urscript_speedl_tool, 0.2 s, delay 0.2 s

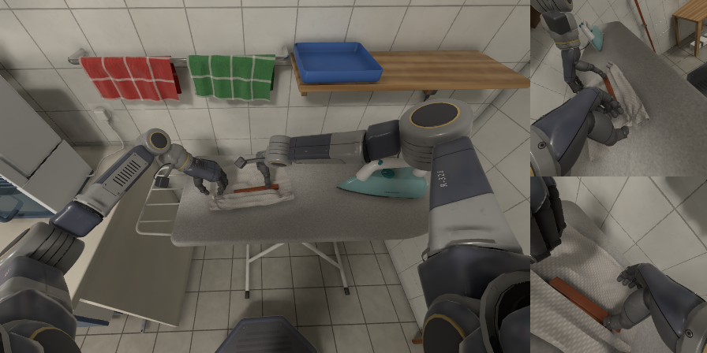R -4 580 487, 1 100 -4, -28 4 96, 74, tips 15 2 124, 21 91 125, 4 91 126, -13 92 122, -28 93 108. L -172 569 410, 0 100 0, -99 0 -11, 25, tips 15 -27 125, 21 -66 125, 4 -67 125, -13 -68 122, -28 -70 109. Base. Camera 1494, 0 77 64, 100 0 0

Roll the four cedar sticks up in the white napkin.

speedl(in_tool([-0.003, 0.000, 0.016, 0.00, 0.00, 0.00]), a=5) # right
rq_move(59) # right
set_thumb([0.000, 0.000, 0.000]) # right
set_index([0.000, 0.000, 0.000]) # right
set_middle([0.000, 0.000, 0.000]) # right
set_ring([0.000, 0.000, 0.000]) # right
set_little([0.000, 0.000, 0.000]) # right
speedl(in_tool([0.001, 0.002, 0.044, 0.00, 0.00, 0.00]), a=5) # left
rq_move(189) # left
set_thumb([0.000, 0.000, 0.000]) # left
set_index([0.000, 0.000, 0.000]) # left
set_middle([0.000, 0.000, 0.000]) # left
set_ring([0.000, 0.000, 0.000]) # left
set_little([0.000, 0.000, 0.000]) # left
set_base([0.000, 0.000, 0.00])
